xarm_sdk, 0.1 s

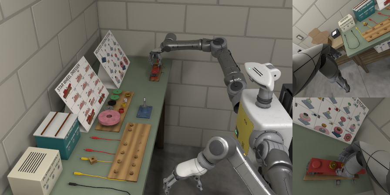R 513 -843 89, -1 0 -100, 82 -57 0, 28, tips 15 27 135, 26 72 135, 7 72 135, -11 44 71. L 462 401 201, 0 0 -100, -100 0 0, 104, tips 9 10 133, 25 -112 135, 7 -113 135, -11 -113 131. Base. Camera 609 1181 1083, -1 -85 -53, -100 2 0
right.set_servo_cartesian([512.9, -843.1, 89.5, -179.7, 0.3, 55.3])
right.set_gripper_position(232)
right.move_thumb(14.7, 27.4, 134.6)
right.move_index(25.7, 71.9, 134.9)
right.move_middle(6.8, 72.0, 134.8)
right.move_ring(-10.6, 43.7, 70.9)
left.set_servo_cartesian([462.1, 401.1, 201.5, 179.8, 0.0, -90.0])
left.set_gripper_position(850)
left.move_thumb(8.8, 9.9, 133.1)
left.move_index(24.9, -112.5, 134.8)
left.move_middle(6.5, -112.5, 135.3)
left.move_ring(-11.4, -113.3, 131.3)
base.move(0.0, 0.0, 0.0)

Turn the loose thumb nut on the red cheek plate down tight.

right.set_servo_cartesian([486.4, -854.6, 89.9, -179.7, 0.1, 55.2])
right.set_gripper_position(217)
right.move_thumb(14.8, 28.9, 134.4)
right.move_index(25.5, 72.2, 135.4)
right.move_middle(6.8, 72.4, 135.7)
right.move_ring(-10.6, 44.0, 70.5)
left.set_servo_cartesian([461.2, 401.4, 201.8, 179.9, -0.1, -90.0])
base.move(0.4, 0.1, 0.1)
